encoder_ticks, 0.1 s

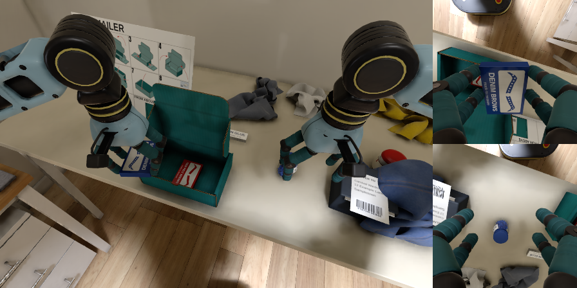R joints 91 55 -74 126 100 -103 -18, 368 -170 960, 0 0 -100, -1 100 0, 76, tips 19 -46 131, 19 46 131, -19 46 131, -19 -46 131. L joints 87 53 -70 126 99 -105 -16, 368 167 962, 0 0 -100, 0 100 0, 54, tips 18 34 130, 19 -36 131, -19 -35 131, -19 35 131. Torso joints 611. Base. Head 2 50. Camera 130 3 1306, 64 2 -77, 4 -100 0
3080,2672,1203,3485,3186,880,1846,76,19,-46,131,19,46,131,-19,46,131,-19,-46,131,3038,2653,1251,3481,3172,851,1861,54,18,34,130,19,-36,131,-19,-35,131,-19,35,131,611,0,0,2048,2071,2616

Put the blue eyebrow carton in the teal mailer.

3071,2648,1197,3437,3162,887,1755,64,18,-36,131,19,38,131,-19,38,131,-19,-37,131,3028,2616,1233,3454,3134,865,1830,39,18,25,129,19,-19,128,-19,-19,128,-19,19,128,611,0,0,2048,2071,2616
